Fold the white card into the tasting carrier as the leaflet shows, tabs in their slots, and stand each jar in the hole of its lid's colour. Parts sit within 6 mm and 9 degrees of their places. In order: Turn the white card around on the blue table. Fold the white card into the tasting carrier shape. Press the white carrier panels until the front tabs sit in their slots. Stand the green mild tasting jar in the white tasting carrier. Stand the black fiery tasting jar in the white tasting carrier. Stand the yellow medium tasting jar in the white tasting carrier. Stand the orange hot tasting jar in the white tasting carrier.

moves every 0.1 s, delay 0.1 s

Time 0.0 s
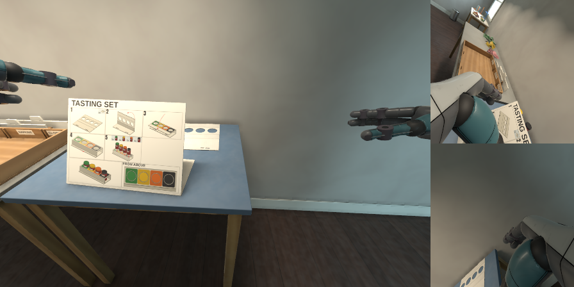C533 R586540332416528547551509585119t521486652i530630654m506630655e626632245 L408517333517536592598485488119t521513652i530370654m506370654e347478203 E491532

hold
E490503
E465511
E433522
E407530
E399533
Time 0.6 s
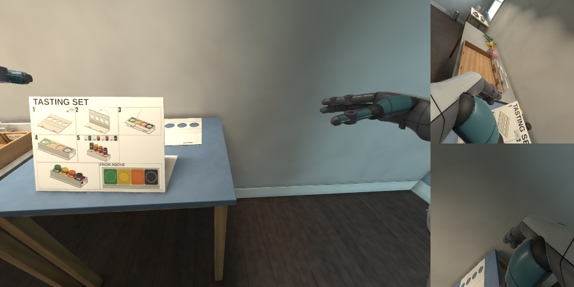C537 R561538348408528528532509594119t521486652i530630654m506630655e619630272 L387516311496537593598485510119t521513652i530370654m506370654e356477172 E478536

E412528
E442519
hold
hold
hold
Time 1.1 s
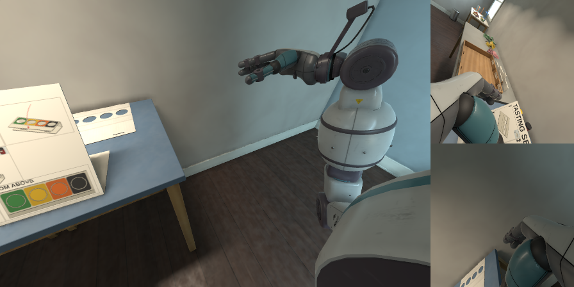C542 R521536363404528499501509600119t521486652i530630654m506630655e600628308 L366513274468537587590485540119t521513652i530370654m506370654e379474131 E460542

hold
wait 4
R499499501499500501500
R499498501497499501500e506496502
R498498502495499502500e511493502
R497497503494499503500e513491503
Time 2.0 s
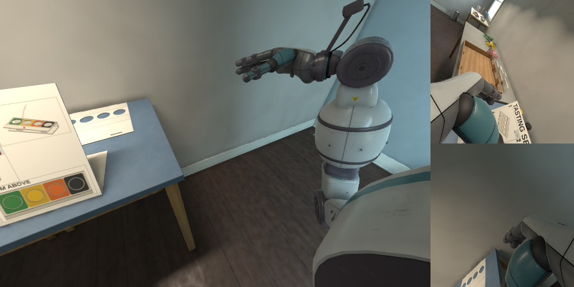C543 R520536363404527497500512599119t521486652i530630654m506630655e602626309 L366513273468537587590485540119t521513652i530370654m506370654e380474131 E460542

R496496503492499503500e514490504
R496495504491499504500e515487504
R495495505489499505500e518485504
R495495506487499505500e520483505
R494494507485499505500e521479507
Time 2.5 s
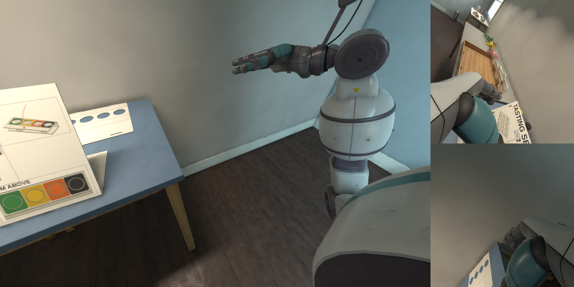C543 R517533365402518491497529596119t521486652i530630654m506630655e610619312 L366513273468537587590485540119t521513652i530370654m506370654e380474131 E460542

R494494508483499505500e523476507
R493494508482500506500e524474506
R493493510480501506500e524472507
R492494511478501506500e524469508
R491494512477501505500e524466509
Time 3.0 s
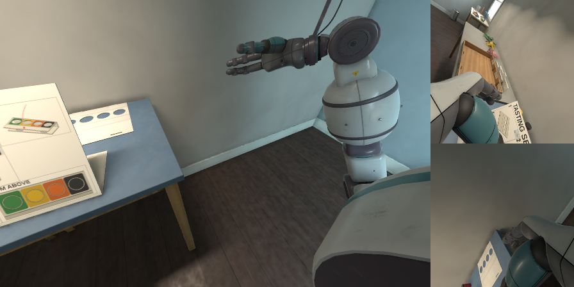C543 R513529370401504487491558581119t521486652i530630654m506630655e623605316 L366513273468536587590485540119t521513652i530370654m506370654e380474131 E460542

R491495513475503505500e523463509
R491495514474504505500e522461508
R491497515472505504500e521459508
R491497517471506503500e520456509
R490498518471507503500e518454509
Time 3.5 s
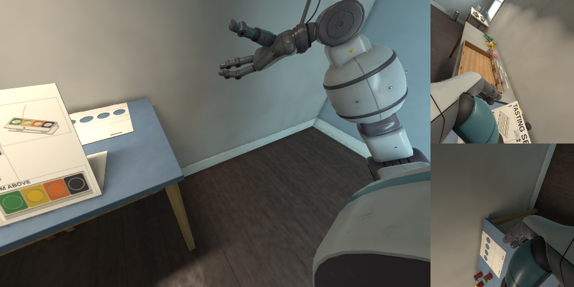C543 R508526377401490495488589545119t521486652i530630654m506630655e634584320 L366513273468536587590485540119t521513652i530370654m506370654e380474131 E460542

R490499519470508503500e515454509
R490500519470509502500e512454509
R491500519470511501500e509453509
R491501519470512501500e507453508
R491502519470512501500e504453508
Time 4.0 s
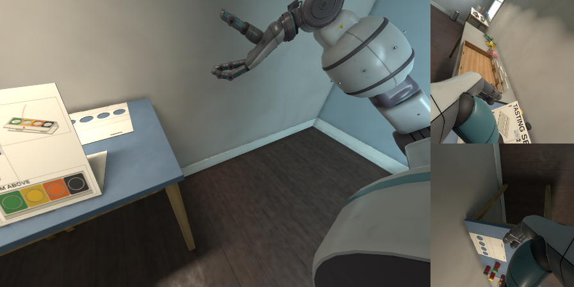C543 R503526388403488519487599493119t521486652i530630654m506630655e640559325 L366513273468536587590485540119t521513652i530370654m506370654e380474131 E460542

R491503519471513501500e501453508
R491503519472513500500
R491504518473514500500
R491502518474514500500
R491503517475514500500
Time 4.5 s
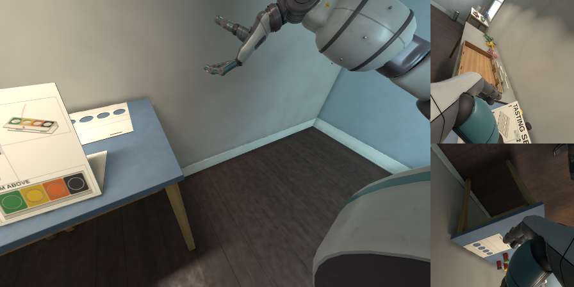C543 R498528399411504545477583448119t521486652i530630654m506630655e639535329 L366513273468537587590485540119t521513652i530370654m506370654e380474131 E460542

R492502516476514500500
R492503514478514500500
R492502513480513500500
R493502512482512500500
R493501511484511500500
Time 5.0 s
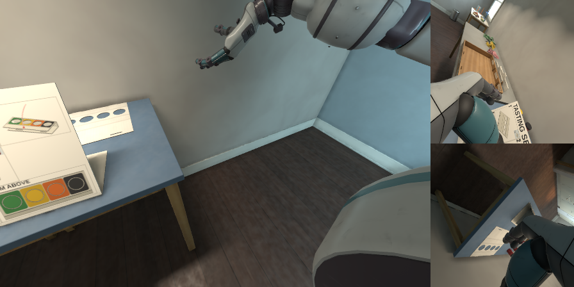C543 R495530408424526560461556427119t521486652i530630654m506630655e633516332 L366513273467537587590485540119t521513652i530370654m506370654e380474131 E460542

R493501510486511501500
R494501509487510501500
R495501507489508500500
R496500506491507500500
R496500505493506500500
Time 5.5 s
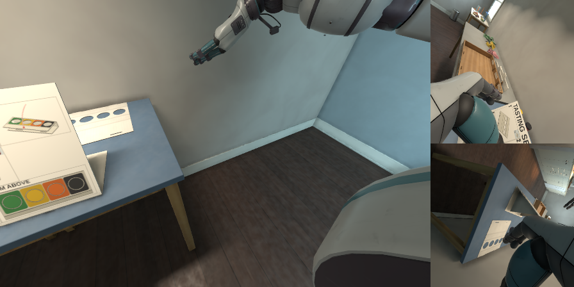C543 R492532413435541564447537424119t521486652i530630654m506630655e628506334 L366513273468537587590485540119t521513652i530370654m506370654e380474131 E460542

R497500503495504500500
R498500502496503500500
hold
Re500497499
hold
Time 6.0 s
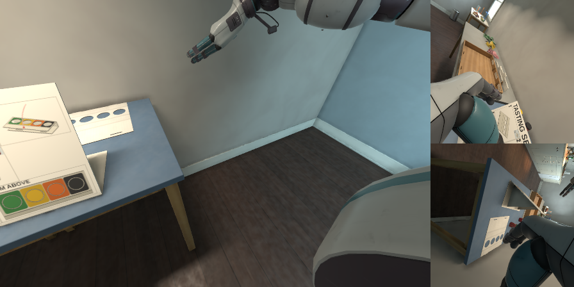C543 R491532414440546565442531424119t521486652i530630654m506630655e626503334 L366513273468537587590485540119t521513652i530370654m506370654e380474131 E460542

hold
hold
hold
B500498502
B500495506
B499492510
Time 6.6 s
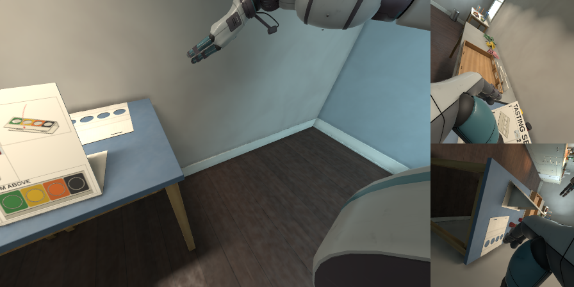C543 R491532414439546565442531425119t521486652i530630654m506630655e627503334 L366513273468536587590484540119t521513652i530370654m506370654e380474131 E460542

B499490513
B499487516
B499484520
B499481523
B499479526
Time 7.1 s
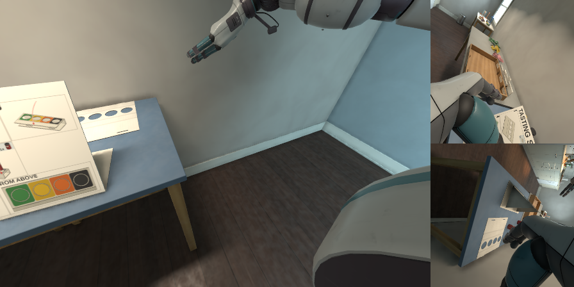C543 R491532414440546565442531425119t521486652i530630654m506630655e627503334 L366513273468536587590484540119t521513652i530370654m506370654e380474131 E460542

B499477529
B499475532
B499472535
B499470537
B499468539
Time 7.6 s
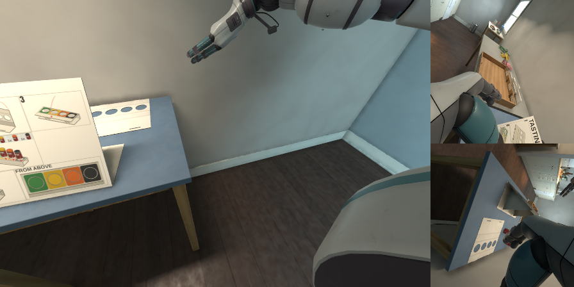C543 R491532414440546565442531425119t521486652i530630654m506630655e627503334 L366513273468536587590484540119t521513652i530370654m506370654e380474131 E460542

B499466541
B499465544
B499464546
B499463547
B499461548
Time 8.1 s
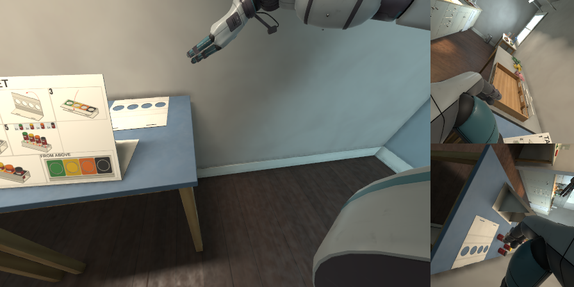C543 R491532414440546565442531425119t521486652i530630654m506630655e626503334 L366513273468536587590484540119t521513652i530370654m506370654e380474131 E460542

B499460549
B499459550
B499459551
B499459551
B499459551
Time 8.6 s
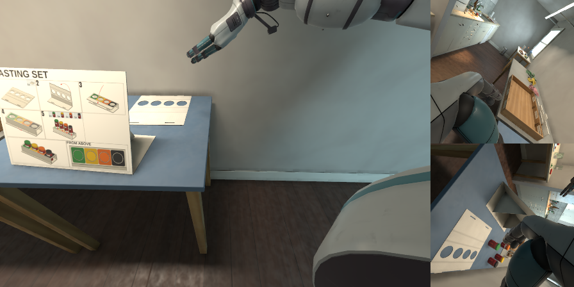C543 R491532414440546565442531425119t521486652i530630654m506630655e626503334 L366513273468536587590485540119t521513652i530370654m506370654e380474131 E460542

B499459551
B499460551
B499460550
B499460549
B499461548
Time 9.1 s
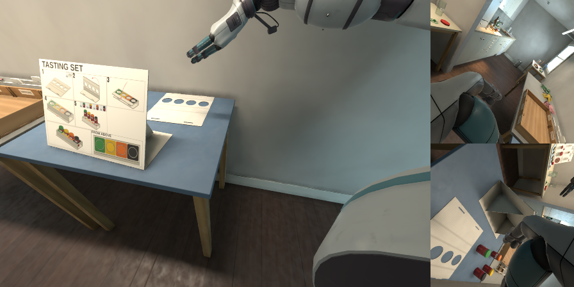C543 R491532414440546565442531425119t521486652i530630654m506630655e626503334 L366513273468536587590484540119t521513652i530370654m506370654e380474131 E460542

B499463547
B499464545
B499465543
R499500500 B499467541
B499468539
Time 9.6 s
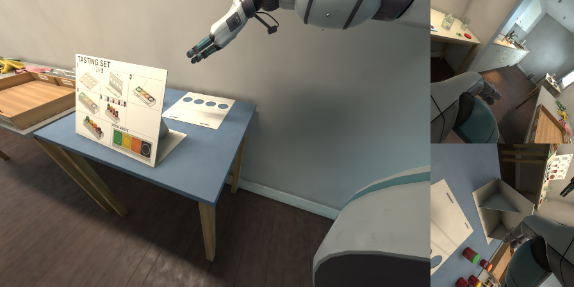C543 R491532414440546565442531425119t521486652i530630654m506630655e626503334 L366513273468536587590485540119t521513652i530370654m506370654e380474131 E460542

B499470537
B499473535
B499475532
B499477529
B499479525
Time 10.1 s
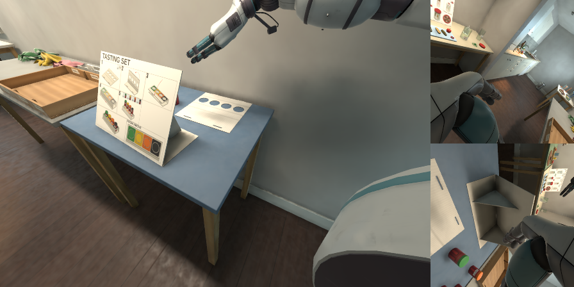C543 R491532414440546565442531425119t521486652i530630654m506630655e626503334 L366513273468536587590484540119t521513652i530370654m506370654e380474131 E460542

B499482522
B499485519
B499487516
B500490513
B500493509
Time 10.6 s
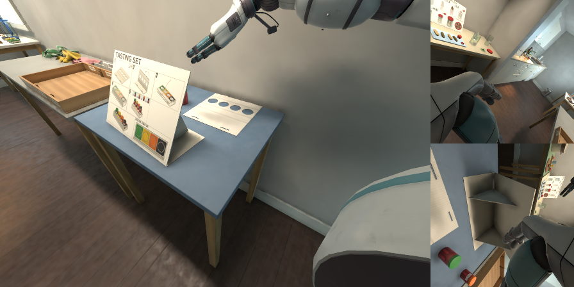C543 R491532414439546565442531424119t521486652i530630654m506630655e626503334 L366513273468536587590485540119t521513652i530370654m506370654e380474131 E460542

B500496505
hold
hold
hold
Ri499500500m500498500
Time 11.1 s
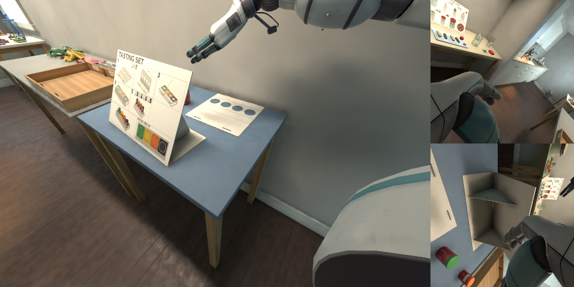C543 R491532414439546565442531424119t521486652i530630654m506630655e626503334 L366513273468536587590485540119t521513652i530370654m506370654e380474131 E460542

Ri497500500m500476498
Ri494500500m500446482
Ri493500499m502434454
Rm503454449
Rm502481465
